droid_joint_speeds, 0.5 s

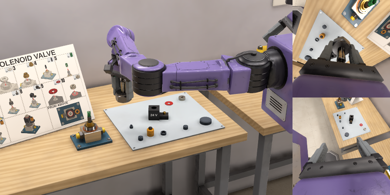R joints 133 51 78 144 97 42 -1, 305 29 1173, 19 72 -67, 98 -13 14, 94. L joints 97 84 83 91 56 108 96, 465 518 997, 0 -1 -100, 83 55 0, 51. Torso joints 792. Base. Camera -1035 912 1782, 85 -27 -46, -31 -95 -2

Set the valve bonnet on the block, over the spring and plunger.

[0.00, 0.00, 0.00, 0.00, 0.00, 0.00, 0.00, 0.00, 0.05, -0.03, -0.04, -0.58, -0.02, 0.02, 0.14, 0.52, 0.000, 0.000, 0.000, 0.000]
